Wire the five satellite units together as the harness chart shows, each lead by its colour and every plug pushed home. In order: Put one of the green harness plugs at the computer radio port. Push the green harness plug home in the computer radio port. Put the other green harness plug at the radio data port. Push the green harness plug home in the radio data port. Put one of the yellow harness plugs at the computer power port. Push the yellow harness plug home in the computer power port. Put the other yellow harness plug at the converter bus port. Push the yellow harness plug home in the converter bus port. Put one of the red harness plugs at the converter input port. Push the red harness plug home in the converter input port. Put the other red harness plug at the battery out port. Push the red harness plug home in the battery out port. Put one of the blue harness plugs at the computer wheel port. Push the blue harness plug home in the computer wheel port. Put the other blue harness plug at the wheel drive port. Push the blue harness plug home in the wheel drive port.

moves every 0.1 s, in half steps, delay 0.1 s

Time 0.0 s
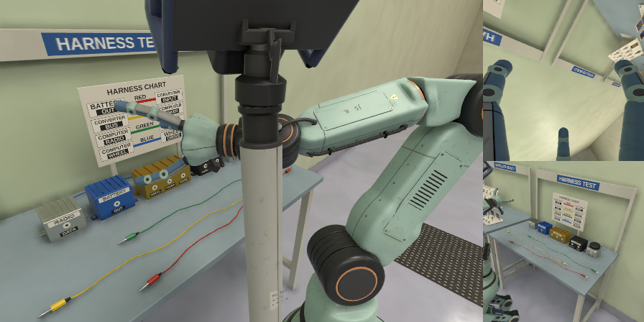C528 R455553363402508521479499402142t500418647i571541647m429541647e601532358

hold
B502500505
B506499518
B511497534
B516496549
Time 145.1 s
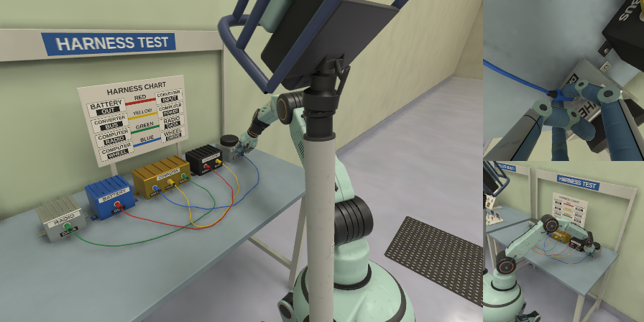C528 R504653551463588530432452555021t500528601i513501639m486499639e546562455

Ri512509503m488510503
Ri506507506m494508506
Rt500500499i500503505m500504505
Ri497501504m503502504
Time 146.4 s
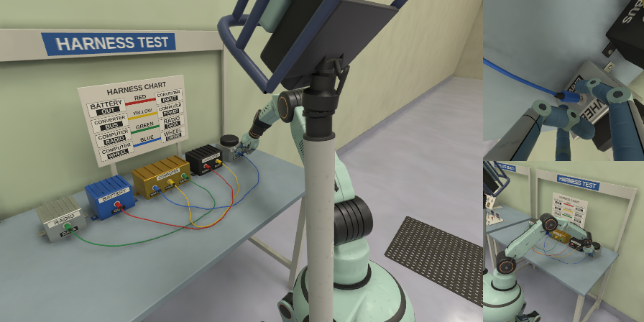C528 R507653548465588531434453559039t500529602i523513646m476513646e546559453

R515502486
R506500495
hold
hold
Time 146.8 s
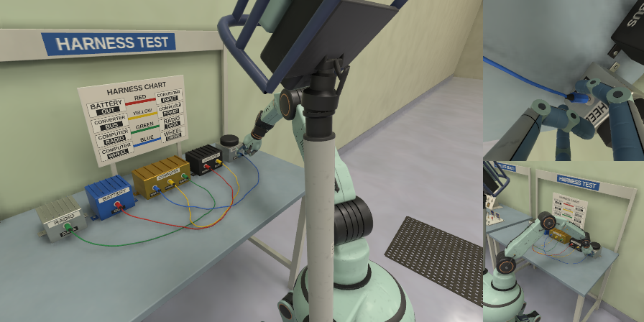C528 R509653546467589532436454562039t500528602i523513646m476513646e547556450

Ri492495500m509496500
Ri491495502m510495502
Ri491495501m510495501
Ri489494499m511494499
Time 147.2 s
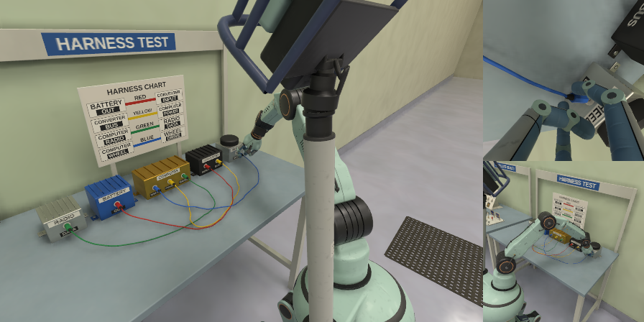C528 R509653546467589532436454562029t500529602i517510647m483510648e547556450

Ri489494497m510494497
Ri492495498m508496498
Ri492496498m506497498
Ri489494496m510495496
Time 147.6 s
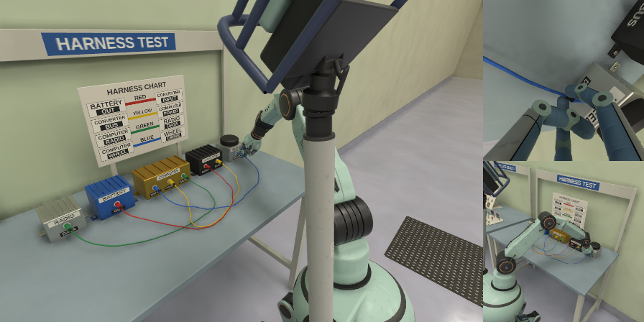C528 R509653546467589532436454562018t500528602i510505647m490505647e547556451

Ri485493493m514494494
Ri483492491m517494492
Rt500500499i480492488m520494489
Ri479493487m522494487
R500502500
R494502505
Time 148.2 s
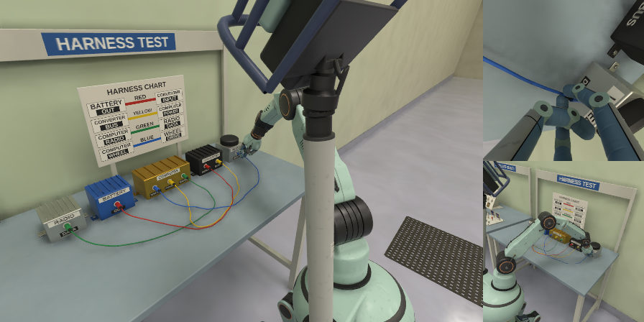C528 R509653546467589532436454562015t500528602i509503647m492503647e547556451

R487502511
R482502518
R478502520t500500501i493507498m504507498
R476502523i491514498m506516499
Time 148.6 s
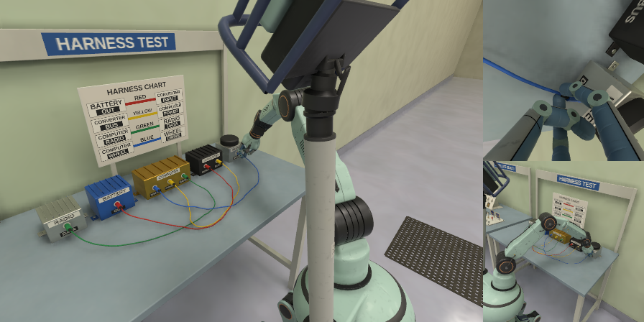C528 R507653548467589532436454562016t500528601i509496645m492496645e546558452

R474504523i492515500m503518501
R478500519i493515501m504518502
R487498511t500500499i491514500m506517502
R494498505i491514501m507516503
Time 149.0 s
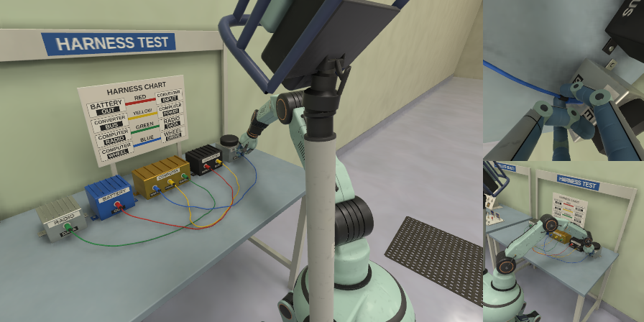C528 R505654550467589531436455562015t500528602i509498644m491499644e545561454

R502498500
R507498493
R509498491
R506498495
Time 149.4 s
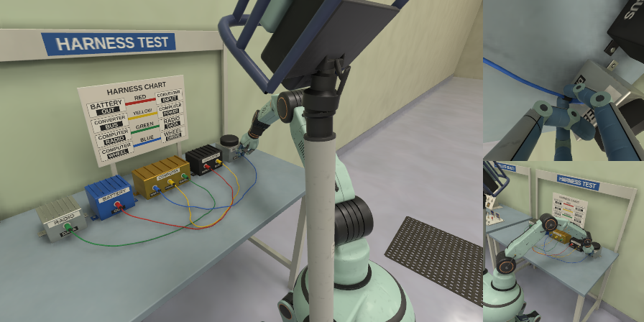C528 R506654549467589532436455562017t500528601i509505648m491506647e546559453

Rt500500501i493492495m507491495
R498496502i491486491m509486492
hold
Ri506503499m494503499
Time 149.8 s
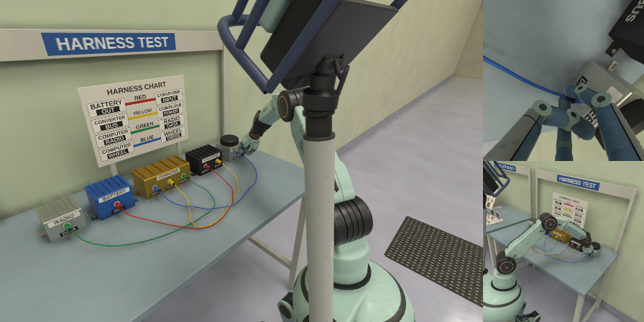C528 R507654548467589532436454562016t500529602i509504647m492504647e546558452

Ri508510500m493511500
Ri506513499m496515499
Rt500500499i511512502m490513502
Ri509505502m489506502
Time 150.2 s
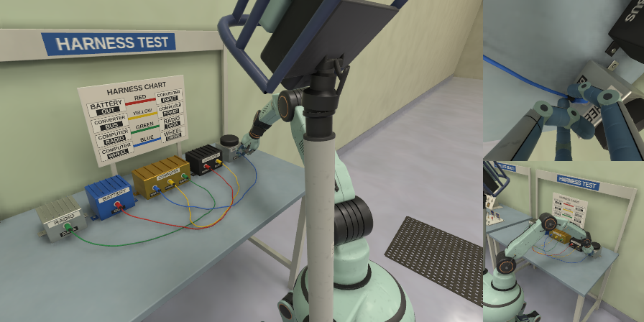C528 R507654548467589532436454562024t500528602i514509645m488509645e546558452

Ri507501502m490501503
Rt500500501m495498501
Ri501499500
hold
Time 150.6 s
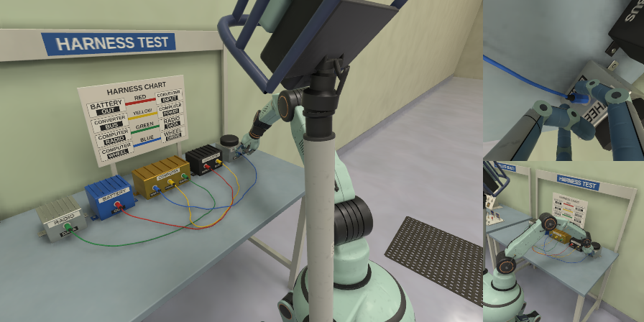C528 R507654548467589532436454562038t500529602i522514647m478513647e546558452

hold
R503478494
R509456487
R514440476
R516432466
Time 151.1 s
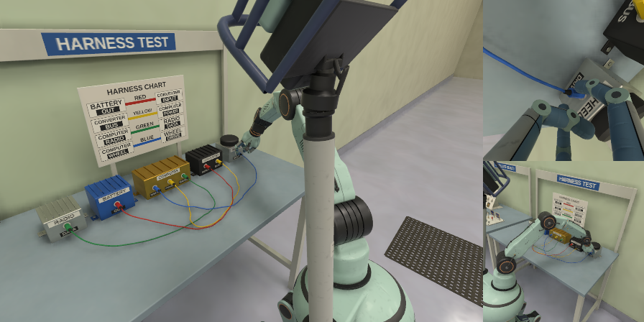C528 R508649547467589532436454562038t500529602i523513647m478513647e547556450

R520430458
R521434449
R520436445
R518444448
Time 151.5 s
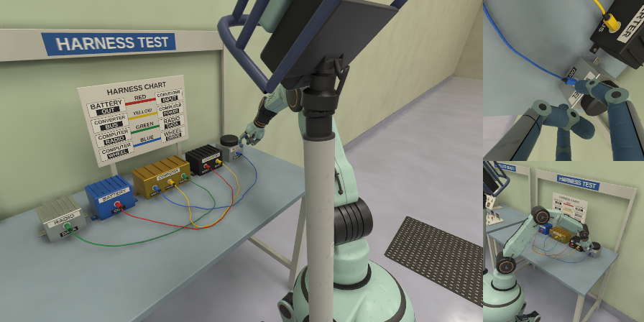C528 R512634538467589533437454562038t500528603i523513647m478513647e550545438

R510466467
R503490490
hold
hold
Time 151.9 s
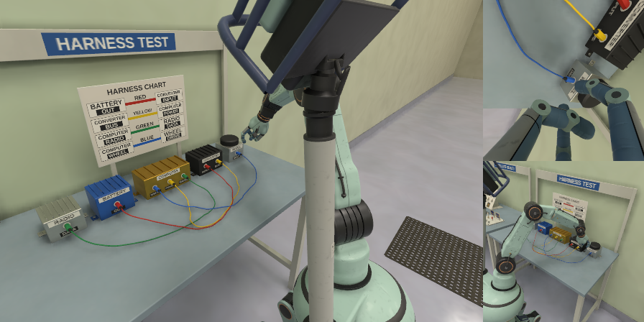C528 R514626530467589532437454562038t500529602i523513647m478513647e552540430

R515482486t500488519i498499500m502499500
R529466471t500455540i508504500m492505500
R538456462t500430540i519511500m481511500
R540456461t500432524i528516500m471516500
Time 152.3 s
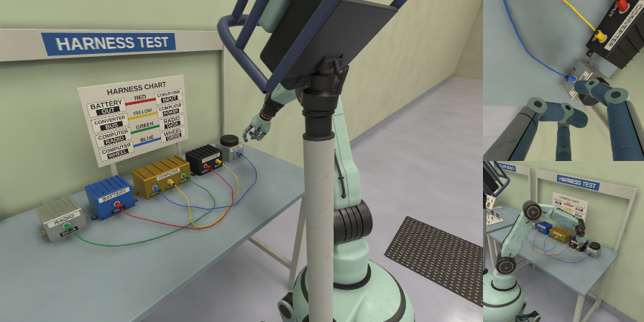C528 R517623527467589532437454562030t500515623i523513647m477513647e554537426

R533462468t500447508i533519499m467519499
R524472477t500456501i532519499m467519499
R513486489i523513499
R504496498
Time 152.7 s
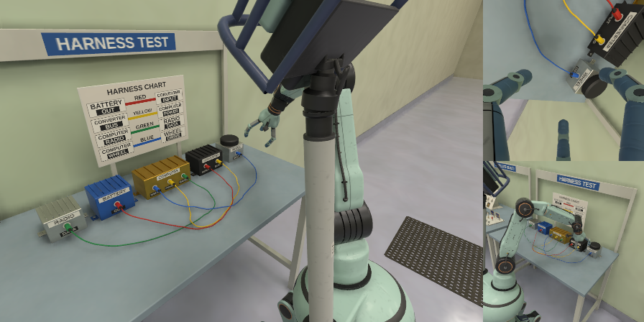C528 R525614520467589532437454562116t500437649i559534648m441534648e556533417

Rt500492498
Rt500496499
hold
hold
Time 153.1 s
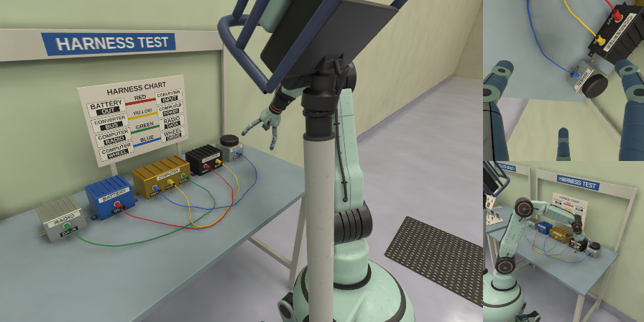C528 R525614520467589532437454562142t500419647i571541647m429541647e557533417

hold
hold
hold
hold
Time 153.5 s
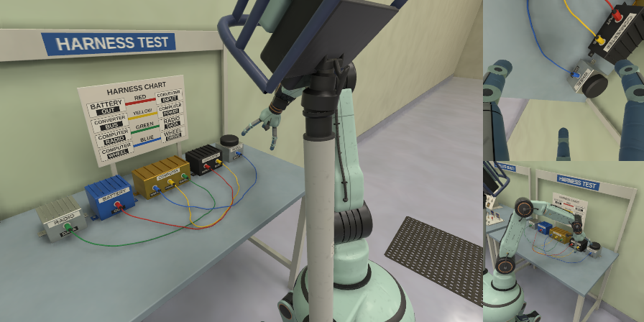C528 R525614520467589532436454562142t500418646i571541647m429541647e557533417

hold
hold
hold
hold
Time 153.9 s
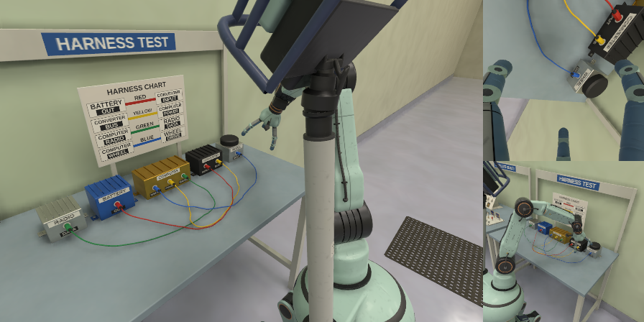C528 R525614520467589532436454562142t500418646i571541647m429541647e557533417

done
